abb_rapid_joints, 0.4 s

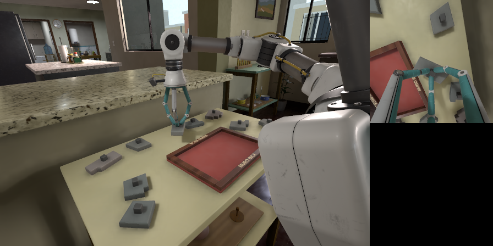R joints 130 34 -94 88 -77 96 -84, 641 -84 822, 0 0 -100, 75 -66 1, 13, tips 0 -11 198, 12 7 199, -12 7 199. Torso joints 94. Base. Camera 82 280 1104, 75 -53 -39, -59 -80 -4
MoveAbsJ [129.8,33.6,-94.1,88.0,-76.6,95.9,-83.8], vmax, fine, tool0;
g_MoveTo 12.7;
Set_thumb [0.0,-10.5,198.5];
Set_index [11.8,6.5,199.0];
Set_middle [-12.5,6.8,198.9];
Set_torso [94.5];
Set_base [0.0,0.0,0.0];

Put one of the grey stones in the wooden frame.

MoveAbsJ [134.6,39.7,-94.2,113.8,-71.0,92.7,-41.6], vmax, fine, tool0;
g_MoveTo 0.0;
Set_thumb [0.0,1.1,194.3];
Set_index [-5.3,-2.9,192.5];
Set_middle [5.5,-1.2,191.9];
Set_base [-0.1,0.2,0.0];
